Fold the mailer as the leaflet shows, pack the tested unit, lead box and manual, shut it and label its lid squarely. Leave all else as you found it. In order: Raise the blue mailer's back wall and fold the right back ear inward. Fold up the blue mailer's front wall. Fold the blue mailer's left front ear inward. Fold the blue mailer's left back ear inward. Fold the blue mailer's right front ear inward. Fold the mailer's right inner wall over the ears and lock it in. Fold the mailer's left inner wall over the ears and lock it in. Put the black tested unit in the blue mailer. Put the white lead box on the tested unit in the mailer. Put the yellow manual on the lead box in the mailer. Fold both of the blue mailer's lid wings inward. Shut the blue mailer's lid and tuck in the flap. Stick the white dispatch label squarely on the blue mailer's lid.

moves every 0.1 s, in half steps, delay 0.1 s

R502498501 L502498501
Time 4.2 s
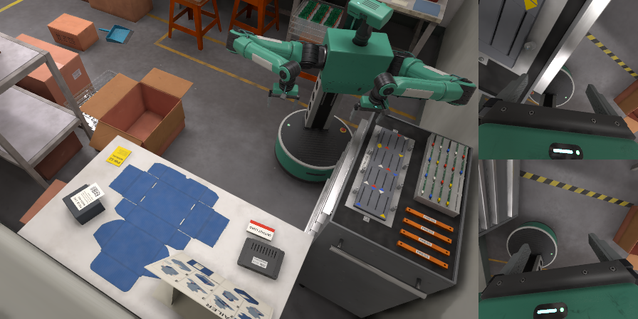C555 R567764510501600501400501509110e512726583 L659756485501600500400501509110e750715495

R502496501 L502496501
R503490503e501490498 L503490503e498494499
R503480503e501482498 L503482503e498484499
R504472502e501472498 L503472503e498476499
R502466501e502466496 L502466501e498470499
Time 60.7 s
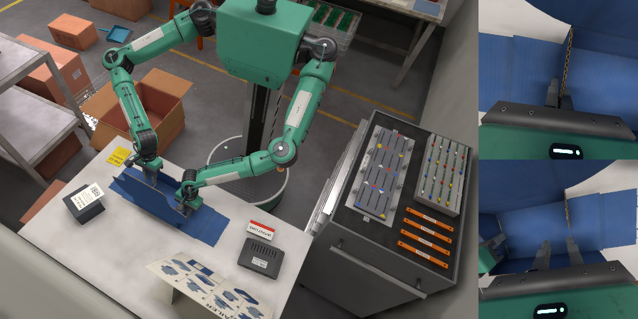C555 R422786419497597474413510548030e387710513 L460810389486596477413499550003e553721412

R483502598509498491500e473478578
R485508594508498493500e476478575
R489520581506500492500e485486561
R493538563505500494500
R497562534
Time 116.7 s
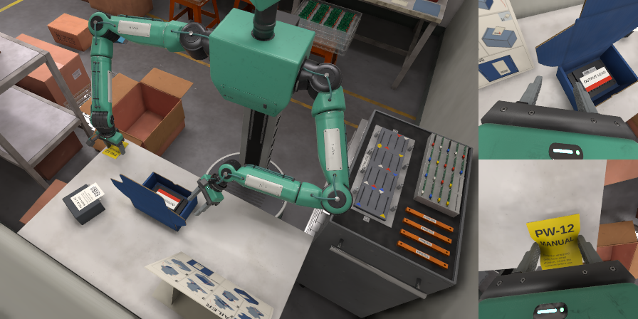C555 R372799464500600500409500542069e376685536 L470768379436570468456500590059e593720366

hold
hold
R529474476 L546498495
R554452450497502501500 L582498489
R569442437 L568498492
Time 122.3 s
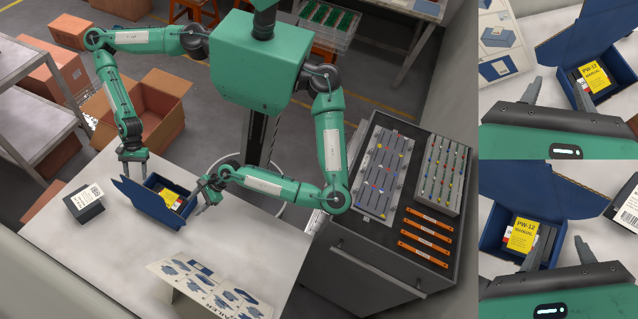C555 R410775412501583445400505505060e374691522 L470768379437571469456500590059e592721366

R461484522474482503500
R478488514483488503500
R493494506
hold
hold
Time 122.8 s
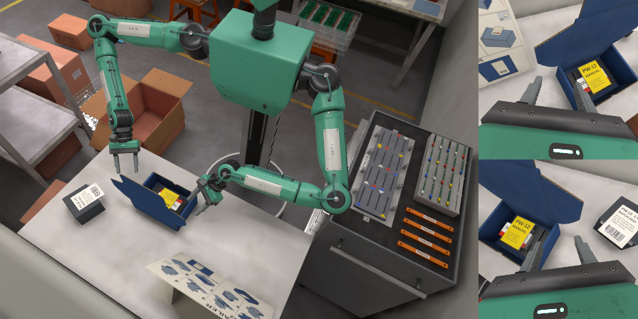C555 R401771417508571430401500489060e376686533 L470768380437571469456500590059e592721366

hold
R504498502
hold
L504498502
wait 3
R488496473 L488498474
R472496445 L472496445e479478488
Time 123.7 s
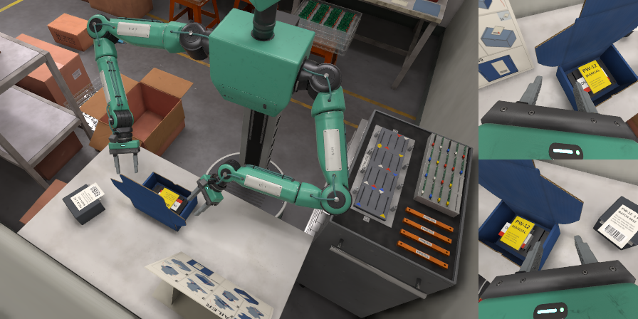C555 R401771417508571430401500489060e376686533 L470768379437571469456500590059e592721366

R467496432 L463496432e474472486
R475496435 L463498441500502500500
R498494457 L468496474
R520494481 L478496505
R528496506 L492496527
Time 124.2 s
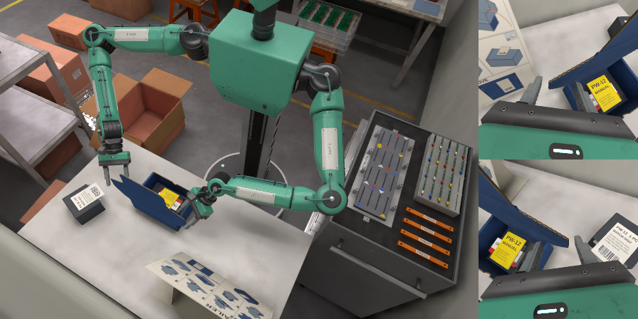C555 R395771402508571430401500489060e373689522 L461768366436571469457500590059e586716364

R529498522 L507498536
R535498534 L516500547
R545500536500502500500 L514500555e497516507
R554502531500508500500 L505502562502494501500e482524511
R559504525498514499500 L495504564502484501500e463534518
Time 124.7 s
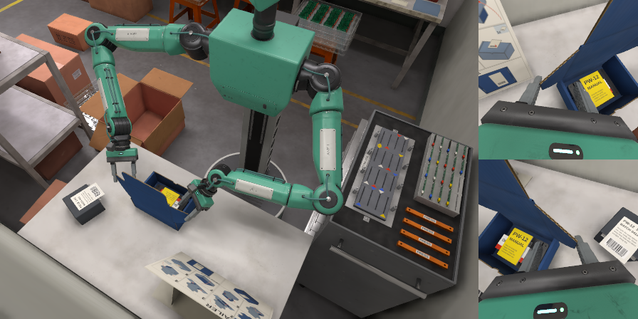C555 R402771408506571430400500491061e374690526 L462768375437571468456501590061e585720365

R558506513498520499500 L485506557500478500500
R553508505500526500500e500534471 L480508548500474500500
R548506496500530500500 L476508537501468503500
R542502491498534499500 L475506530501468503500
R527500490498534499500 L479502526500478500500
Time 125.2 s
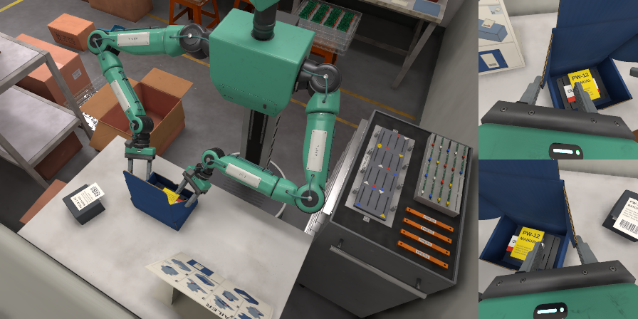C555 R415773411491571430401499512060e375698522 L458770388445571456438500578060e572730372

R511500494498530499480 L484500519500488500500
R502500496500530500500 L484500517
R498500499500530500460 L484500515499496502500
R493500501500526500471 L491500509
R489500504500520500500
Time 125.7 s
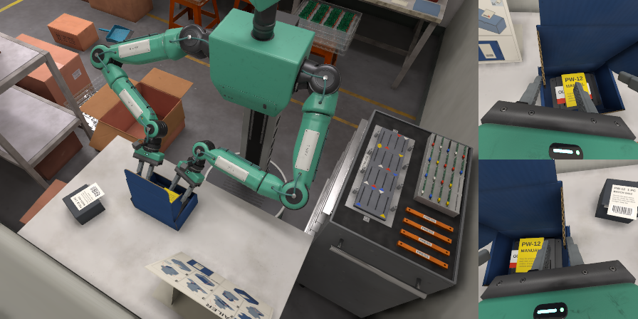C555 R417773410473571435407500538031e377707514 L453770393450571450429500570060e562735377

R491498505500512500500
hold
hold
hold
R503498499500500500488
hold
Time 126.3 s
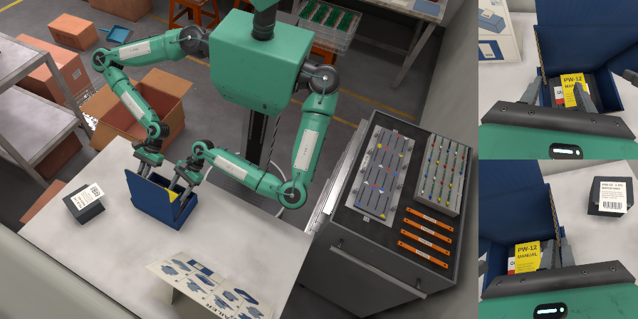C555 R415773410465571438413500549012e377709513 L453770393451570449428500570060e562735378

hold
hold
R504502506494498504500 L506502507
R504510515484496510500 L510510516497498503500e502506505
R508516521478498514500 L513516524495498506500e505512509
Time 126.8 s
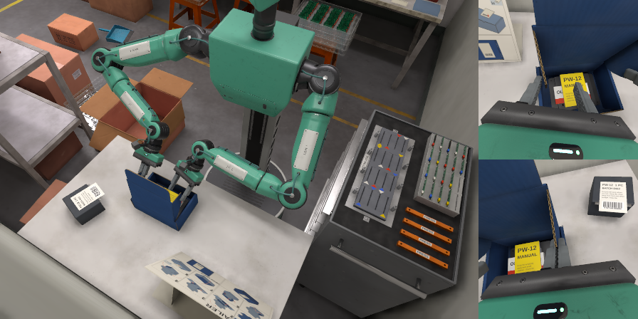C555 R415774410465570437413501549002e377709514 L453771394451570449428500570060e562735378

R510520522475500517500 L512520526494500508500e508518510
R509522518473500516500 L512526521492500507500e509520513
R509522513472498518500 L511528518492500507500e509520513
R511522509475500517500 L510528516492500507500e509518513
R511524509473500516500 L509530515493500506500
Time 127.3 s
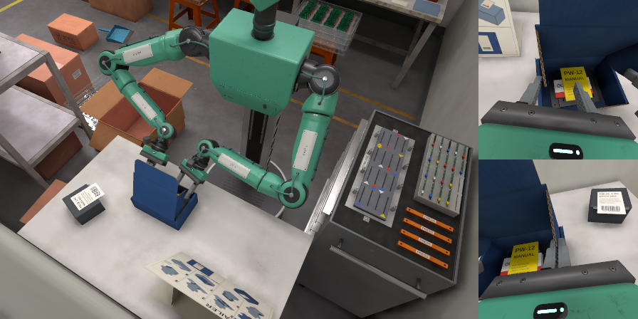C555 R416779415458547422412501548002e381716519 L456777399447564444427500569060e564739381

R509524509472500518500e518538495 L508530512493500506500
R507524508474500519500 L508532512494502508500
R506518505481500513500 L507526508495502506500
R505508503490500507500 L505512504
hold
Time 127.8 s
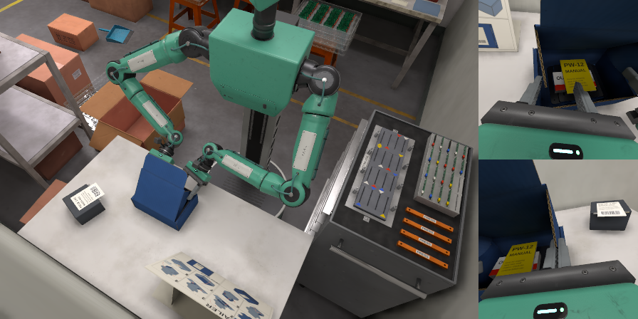C555 R418785417453520414412501548002e386726519 L457785402443557441428500569060e566744385

hold
hold
L526476514510500493500
L549456527516500483500e516484481
R502498501501500503500 L551448523515508478500e512472470
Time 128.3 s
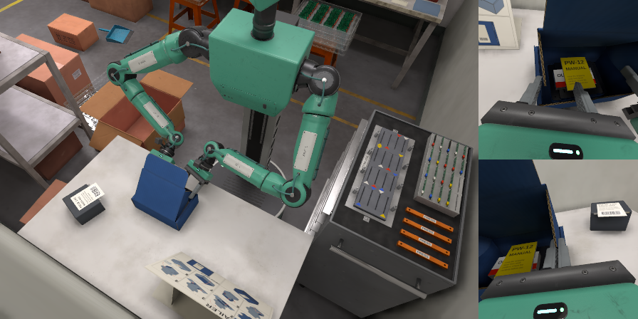C555 R418786417453519414412501548002e386727519 L459784403444560442428500569060e567744384

L538454513509516476481e505462465
L530456503505520474500
L526458497504524473500
L527458495504526473500
L528456496504524473500
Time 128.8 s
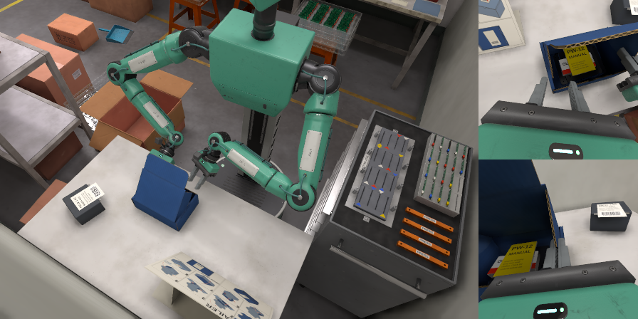C555 R418786417453519414412500548002e386726519 L469772406452575455439509579041e569735375

L528456497502524472500
L525458498504524473500e495444469
L521458497504524473500
L517456497503526475500
L506454501504528478500
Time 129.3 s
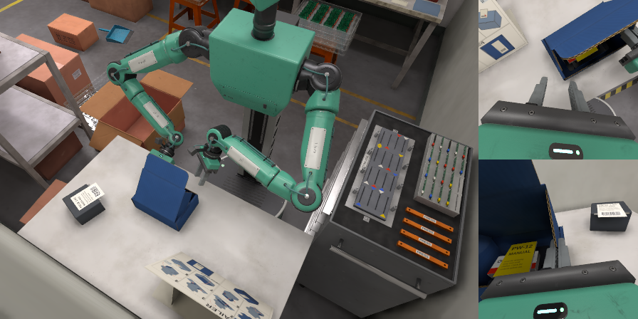C555 R418786417453519414412500548002e386726519 L475761405463587467463519591041e569721367

L497454501503528479500
L488454503503528479500
L482452505503530479500
L480452504505530480500
L478452505505530480532
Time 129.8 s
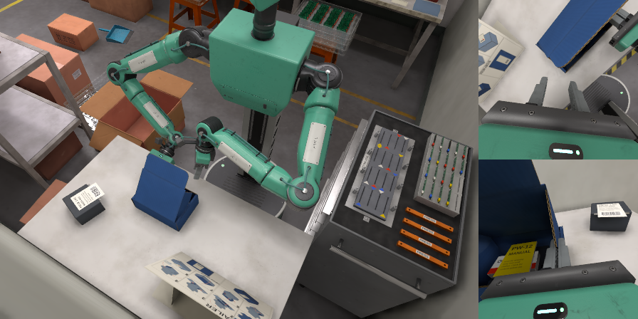C555 R418786417453519414412500548002e386726519 L473748405475594478496521598041e562708363

L472458503504530482500
L461468498504530482500
L440488488501530483500
L419504480500530487500e431470521
L407514477500530487500e422478530
